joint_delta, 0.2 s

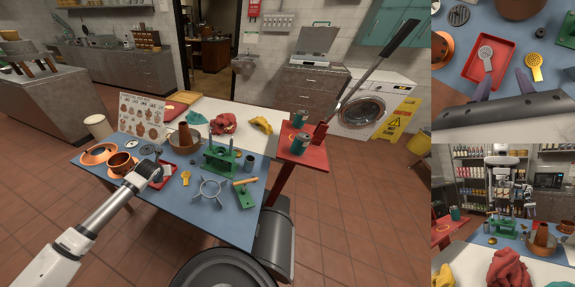R joints -106 80 96 123 124 62 -40, 655 316 106, 56 18 -81, 31 -95 0, 50. Torso joints 595. Base. Head 7 41. Camera 254 10 675, 75 9 -66, 12 -99 0

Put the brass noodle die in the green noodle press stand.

R541506503542499561440500 B500500500
